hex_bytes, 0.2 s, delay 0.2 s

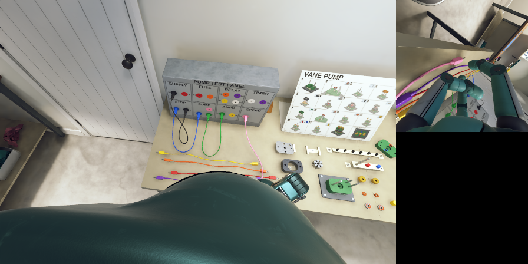R 169 802 170, -76 64 13, -63 -77 11, 35, tips 0 30 106, 20 12 152, -21 12 152. Base. Head 18 61. Camera 1688, 0 87 49, 100 0 0

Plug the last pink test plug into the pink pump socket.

7FD7F87FF800800800C4A800800800800800800800800800800800800800800
